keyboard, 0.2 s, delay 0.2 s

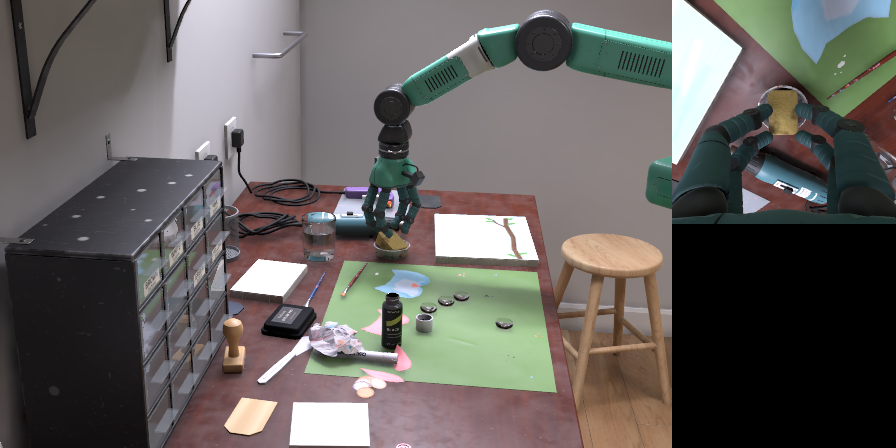R 115 632 1703, 0 100 0, -82 0 -57, 24, tips 18 -20 147, 18 20 147, -18 22 147, -18 -22 147. Camera 695, 0 35 94, 100 0 0

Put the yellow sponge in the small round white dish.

> f2 x3 thumb 0 -5 2 index 0 7 3 middle 0 5 3 ring 0 -5 3
